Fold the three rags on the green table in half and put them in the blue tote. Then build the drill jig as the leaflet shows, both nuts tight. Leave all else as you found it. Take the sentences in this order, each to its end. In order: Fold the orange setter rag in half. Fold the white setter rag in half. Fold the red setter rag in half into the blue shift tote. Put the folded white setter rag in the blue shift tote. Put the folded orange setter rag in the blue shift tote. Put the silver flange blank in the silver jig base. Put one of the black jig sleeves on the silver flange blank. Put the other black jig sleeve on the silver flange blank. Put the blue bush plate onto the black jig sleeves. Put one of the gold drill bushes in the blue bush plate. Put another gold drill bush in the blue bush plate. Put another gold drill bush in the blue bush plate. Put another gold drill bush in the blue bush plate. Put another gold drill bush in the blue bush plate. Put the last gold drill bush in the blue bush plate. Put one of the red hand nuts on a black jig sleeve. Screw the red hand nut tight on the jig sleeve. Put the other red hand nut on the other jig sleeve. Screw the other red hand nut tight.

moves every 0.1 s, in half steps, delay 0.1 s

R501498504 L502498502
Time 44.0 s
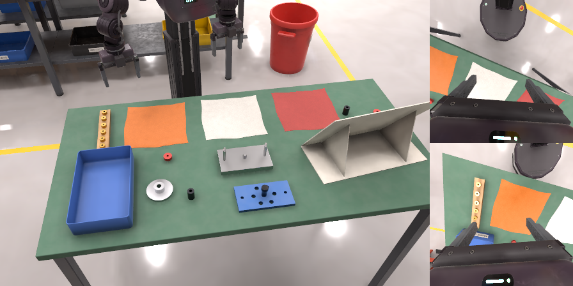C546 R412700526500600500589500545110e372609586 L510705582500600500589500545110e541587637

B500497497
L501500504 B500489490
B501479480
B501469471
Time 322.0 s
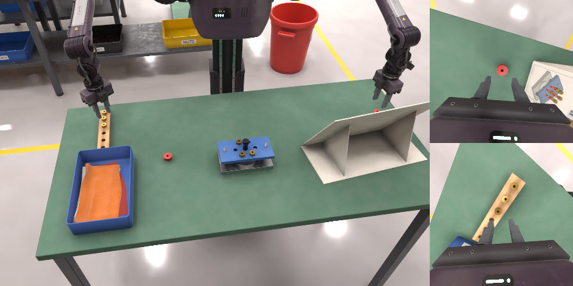C546 R387734517501600500567500574033e383632583 L664738535500600500530500405045e639626591

R489540504
R497524504
hold
R500500502
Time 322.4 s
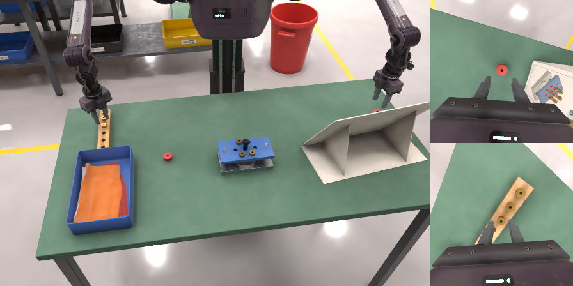C546 R384742518500600500567500574033e382631580 L664738535500600500530500405045e639626591

hold
R500500502
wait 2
R502500500
hold
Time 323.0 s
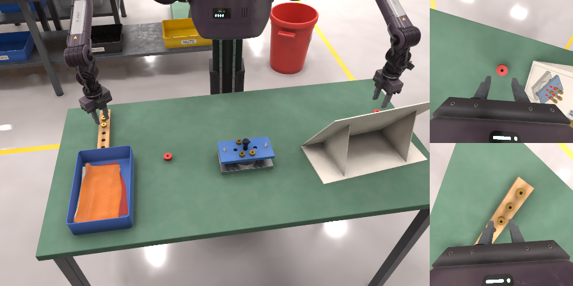C546 R384742518500600500567500574033e382631580 L664738535500600500530500405045e639626591

R502500502
hold
hold
R500504502
R498508500
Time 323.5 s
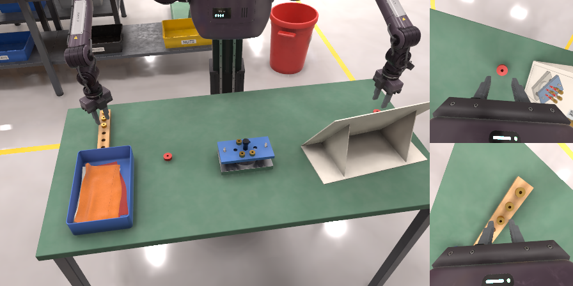C546 R384742518500600500567500574033e382631579 L664738535500600500530500405045e639626591

R498512500
R498516500
R500518502
R500516502
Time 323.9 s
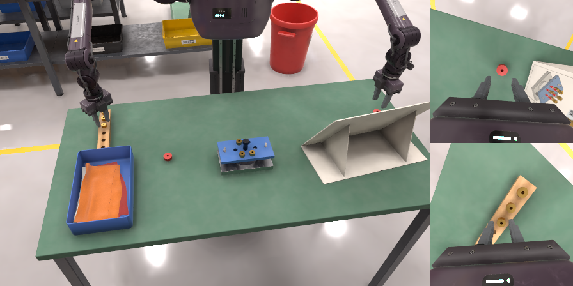C546 R384746517500600500567500574033e382631577 L664738535500600500530500405045e639626591

R500512502
R500508502e495492483
R500504502e498492487
hold
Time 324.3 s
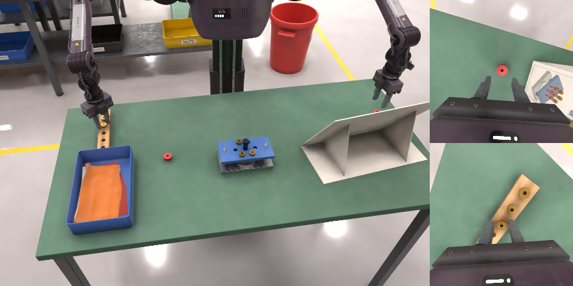C546 R384748518500600500567500574033e381630574 L664738535500600500531500405045e639627591

R500498500500498500500
hold
R500500502500500500467
hold
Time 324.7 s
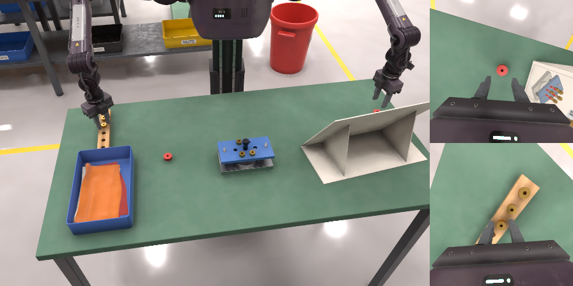C546 R384748517500600500567500574033e381630574 L664738535500600500530500405045e639627591

hold
hold
hold
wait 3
R500486502
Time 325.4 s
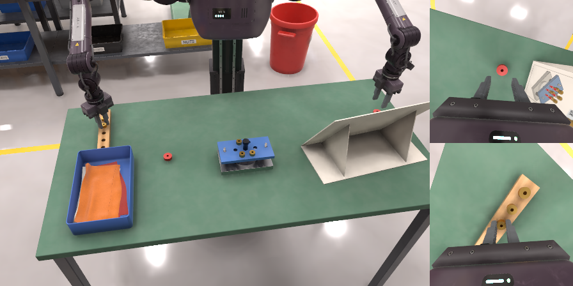C546 R384748517500600500567500574020e381630574 L664738535500600500530500405045e639627591

R500470502
R500452502
R502438500
R513426498500496500500
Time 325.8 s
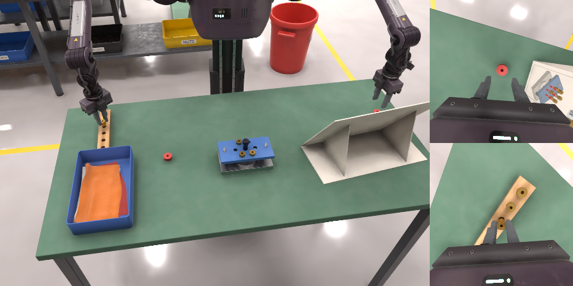C546 R384742517500600500567500574020e382629578 L664738535500600500530500405045e639627591

R530422494500490500500e507502526
R556436485502482500500e499504504
R578456479502474500500e495506476
R589472475500470500500
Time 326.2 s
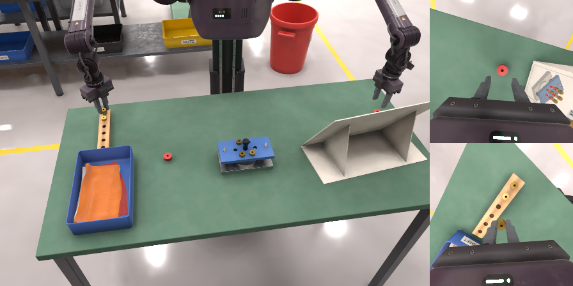C546 R391727516500600500561500579020e383629583 L664738535500600500530500405045e639627591

R593480474500468498500
R595484477500468498500
R592486478500468500500
R592488478500466500500
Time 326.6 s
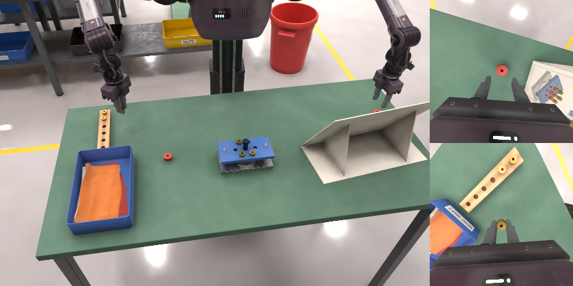C546 R412722510500600500541500591020e381629572 L664738535500600500530500405045e639627591

R595490477500466498500
R595494477500468498500
R593494476500466498500
R593494476500466500500
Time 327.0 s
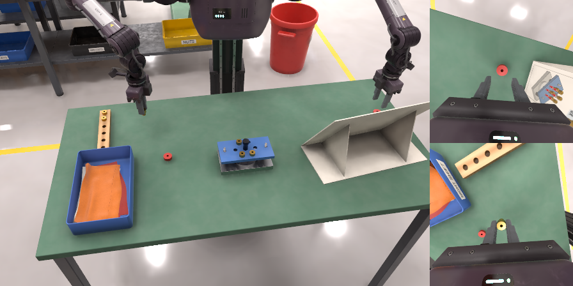C546 R432720505500600500516500599020e381630552 L664738535500600500530500405045e639627591

R592496478498466500500e537492387
R594496478498466498500e549486390
R593496476500466498500e561478390
R592498478500466500500e575470393
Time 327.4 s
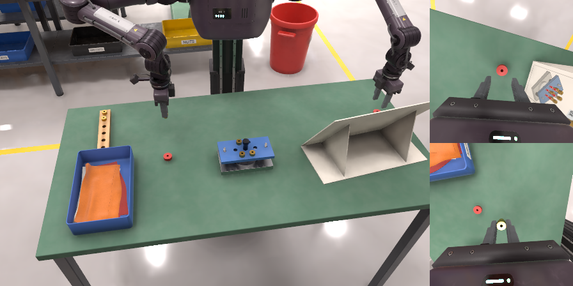C546 R454719499500600500490500599020e390628527 L664738535500600500530500405045e639627591

R591496476498466500500e581470404 Le500502502
R590496478500466500500e580484418
R593496476500468498500e586494428
R591498476500468498500e588500438
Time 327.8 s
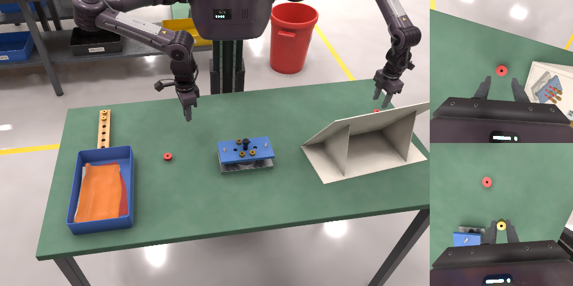C546 R475718494499600500464500593020e407623506 L665738535500600500530500405045e639626591

R591496476500468498500e590498447
R593498476498468498500
R592498478498468500500
R592498478500472500500e604478468
